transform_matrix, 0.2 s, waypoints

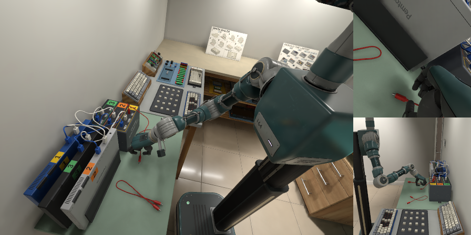R 487 -117 42, 1 -8 -100, 100 1 1, 12, tips 17 28 106, 18 66 108, 7 44 74, -10 41 66, -22 39 60. Base. Camera 440 328 716, -14 -72 -68, -99 4 16
matrix: -0.008 1.000 0.006 0.487 0.997 0.008 -0.077 -0.117 -0.077 0.005 -0.997 0.042; gripper: 0.012; thumb: 0.017 0.028 0.106; index: 0.018 0.066 0.108; middle: 0.007 0.044 0.074; ring: -0.010 0.041 0.066; little: -0.022 0.039 0.060
base: 0.000 0.000 0.000

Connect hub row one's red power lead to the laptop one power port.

matrix: -0.010 1.000 0.009 0.488 0.997 0.010 -0.078 -0.116 -0.078 0.009 -0.997 0.040; thumb: 0.018 0.027 0.106; index: 0.017 0.067 0.108; little: -0.021 0.039 0.059
